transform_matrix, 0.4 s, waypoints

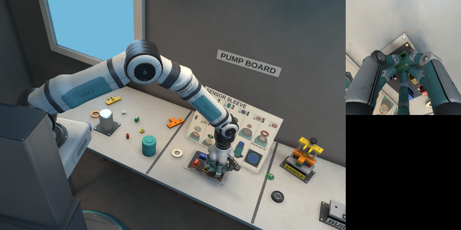R 289 -582 802, -1 -4 -100, 26 97 -4, 17, tips 0 -18 146, 17 -5 146, 9 14 145, -8 13 146, -17 -6 146. Base. Camera -483 -491 1754, 74 11 -67, 21 -98 6
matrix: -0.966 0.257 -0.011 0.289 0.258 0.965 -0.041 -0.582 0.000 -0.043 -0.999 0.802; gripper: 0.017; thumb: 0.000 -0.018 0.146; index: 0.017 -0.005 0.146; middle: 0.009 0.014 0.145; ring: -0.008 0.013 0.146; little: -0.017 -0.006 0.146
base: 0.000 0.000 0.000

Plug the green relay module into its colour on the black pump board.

matrix: -0.966 0.258 -0.012 0.288 0.258 0.965 -0.041 -0.580 0.001 -0.043 -0.999 0.787; gripper: 0.002; thumb: 0.000 0.007 0.130; index: -0.016 0.005 0.121; middle: -0.009 -0.011 0.122; ring: 0.011 -0.015 0.121; little: 0.014 0.005 0.122
